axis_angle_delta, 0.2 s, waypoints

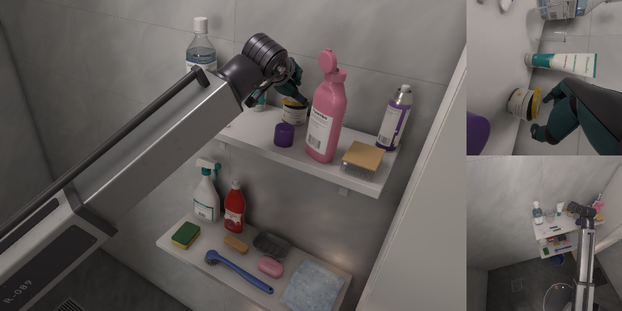R 434 -754 1422, 4 -77 -64, 100 5 -1, 27, tips 16 16 122, 15 80 123, 7 34 81, -8 29 74, -18 31 66. Camera -284 -421 1753, 81 -19 -55, -21 -98 4

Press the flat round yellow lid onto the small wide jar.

position: 0.8 0.2 -0.2; gripper: 3.9; thumb: 0.0 -1.0 0.0; index: 0.0 0.9 -0.1; middle: 0.0 0.2 0.4; ring: -0.1 0.1 0.4; little: 0.0 0.1 0.3
